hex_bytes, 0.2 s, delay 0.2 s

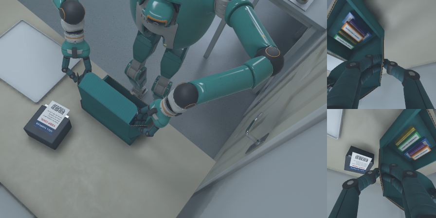R -145 923 533, 5 89 -46, 100 -2 8, 0, tips 0 -8 144, 12 5 146, -12 7 146. L 78 921 366, -45 89 -8, 24 3 -97, 0, tips 0 8 145, 12 -6 146, -12 -7 146. Base. Camera 1963, 15 89 42, 99 -17 0

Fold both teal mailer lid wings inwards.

8648AF8128C0702AA7FFF80080080080080080080080080086576180D746702595FFF800800800800800800800800800800800800
